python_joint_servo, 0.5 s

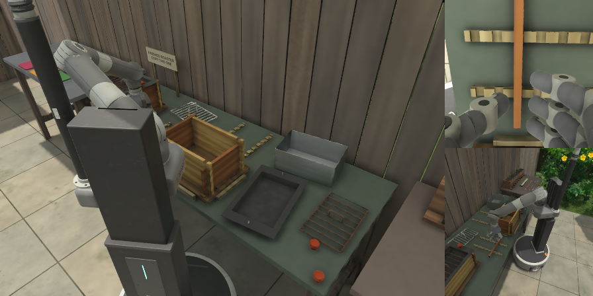R joints -62 61 -54 95 39 67 5, 590 244 143, -1 -1 -100, 81 -59 0, 21, tips 0 -23 176, 30 21 178, 0 21 178, -30 21 178. Torso joints 827. Base. Camera -753 -395 1016, 79 14 -59, 14 -99 -4
arm.servo_j([-1.076, 1.069, -0.945, 1.650, 0.686, 1.169, 0.082])
arm.gripper.move(0.021)
arm.move_thumb(0.000, -0.023, 0.176)
arm.move_index(0.030, 0.021, 0.178)
arm.move_middle(0.000, 0.021, 0.178)
arm.move_ring(-0.030, 0.021, 0.178)
torso.move(0.827)
base.move(0.000, 0.000, 0.000)

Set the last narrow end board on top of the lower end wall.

arm.servo_j([-1.030, 1.189, -0.868, 1.592, 0.808, 1.079, 0.052])
torso.move(0.826)
base.move(0.000, 0.000, -0.001)
